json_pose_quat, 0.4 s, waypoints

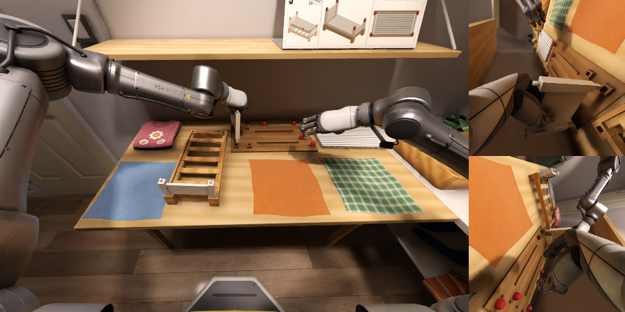R 601 -294 931, 66 1 -75, -1 100 0, 49, tips 13 18 134, 25 84 135, 7 84 135, -11 84 131. L 749 -7 926, 62 7 -78, -9 100 1, 2, tips 16 -36 134, 25 -55 136, 5 -55 135, -11 -54 131. Base. Head 0 45. Camera 137 -1 1276, 70 0 -71, 0 -100 0
{"right": {"position": [0.601, -0.294, 0.931], "rotation": [0.355, -0.006, 0.935, 0.002], "gripper": 0.049, "thumb": [0.013, 0.018, 0.134], "index": [0.025, 0.084, 0.135], "middle": [0.007, 0.084, 0.135], "ring": [-0.011, 0.084, 0.131]}, "left": {"position": [0.749, -0.007, 0.926], "rotation": [0.328, -0.042, 0.943, 0.021], "gripper": 0.002, "thumb": [0.016, -0.036, 0.134], "index": [0.025, -0.055, 0.136], "middle": [0.005, -0.055, 0.135], "ring": [-0.011, -0.054, 0.131]}, "base": [0.000, 0.000, 0.000], "head": [0.001, 0.786]}

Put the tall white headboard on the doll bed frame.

{"right": {"index": [0.025, 0.083, 0.135], "middle": [0.007, 0.083, 0.135]}, "left": {"position": [0.747, 0.000, 0.938], "rotation": [0.326, -0.157, 0.930, 0.062], "gripper": 0.000, "thumb": [0.018, -0.071, 0.118], "index": [0.019, -0.032, 0.125], "middle": [0.005, -0.045, 0.130], "ring": [-0.012, -0.050, 0.130]}}
